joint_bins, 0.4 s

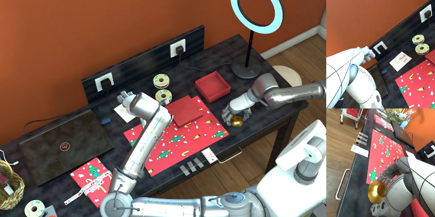R joints 47 55 -45 136 71 -69 12, 502 -99 59, 0 0 -100, 35 94 0, 53, tips 13 16 134, 25 85 136, 6 85 135, -11 79 131. L joints 60 72 -26 123 72 -98 56, 604 319 283, 0 0 -100, -100 0 0, 104, tips 6 38 116, 25 -140 114, 7 -141 114, -11 -141 110. Torso joints 553. Camera -292 665 1639, 52 -27 -81, -51 -86 -4

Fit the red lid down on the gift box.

147 123 134 91 136 124 130 93 128 128 128 128 128 128 128 128 128 128 128 128 132 93 95 132 90 127 153 255 128 126 130 128 130 130 128 130 130 128 130 130 128
